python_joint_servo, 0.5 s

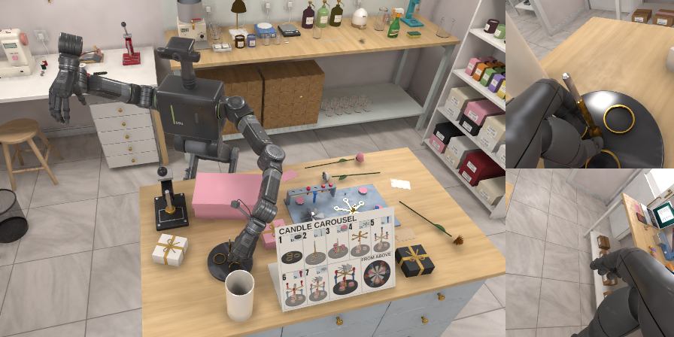R joints 132 38 -71 73 -95 109 -146, 481 -248 454, 0 0 -100, 100 0 0, 96, tips 15 -12 123, 21 106 124, 4 106 125, -13 107 122, -28 104 102. L joints 80 42 -63 44 97 -61 -8, 671 359 41, -5 -37 -93, -99 14 0, 3, tips 15 -34 124, 16 -58 126, 7 -45 63, -10 -43 56, -22 -41 51. Torso joints 271. Base. Camera 1431 574 1186, -73 -14 -67, -21 98 2
right.servo_j([2.302, 0.661, -1.246, 1.272, -1.655, 1.901, -2.541])
right.gripper.move(0.096)
right.move_thumb(0.015, -0.012, 0.123)
right.move_index(0.021, 0.106, 0.124)
right.move_middle(0.004, 0.106, 0.125)
right.move_ring(-0.013, 0.107, 0.122)
right.move_little(-0.028, 0.104, 0.102)
left.servo_j([1.392, 0.739, -1.096, 0.765, 1.691, -1.069, -0.143])
left.gripper.move(0.003)
left.move_thumb(0.015, -0.034, 0.124)
left.move_index(0.016, -0.058, 0.126)
left.move_middle(0.007, -0.045, 0.063)
left.move_ring(-0.010, -0.043, 0.056)
left.move_little(-0.022, -0.041, 0.051)
torso.move(0.271)
base.move(0.000, 0.000, 0.000)

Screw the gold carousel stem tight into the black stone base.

left.servo_j([1.390, 0.747, -1.100, 0.785, 1.679, -1.058, -0.106])
left.gripper.move(0.006)
left.move_thumb(0.015, -0.030, 0.124)
left.move_index(0.016, -0.061, 0.126)
left.move_ring(-0.010, -0.042, 0.056)
left.move_little(-0.021, -0.042, 0.051)
